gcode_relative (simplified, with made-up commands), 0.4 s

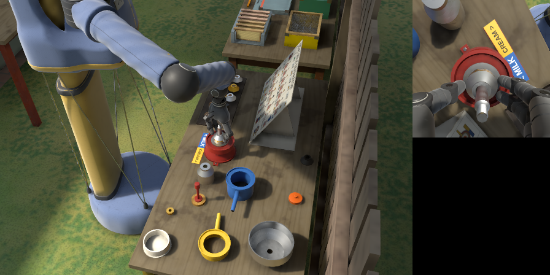R 575 -261 104, 0 0 -100, -67 74 0, 56, tips 0 -40 176, 15 38 178, -15 39 178. Base. Camera 698 -1681 1507, -9 70 -71, 100 9 -4

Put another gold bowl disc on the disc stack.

G91 G1 X19.9 Y43.0 Z19.5 A0.1 B0.0 C-1.0 S80.6
M100 (thumb) 0.0 -11.0 0.0
M100 (index) 0.0 10.8 0.0
M100 (middle) 0.0 10.8 0.0
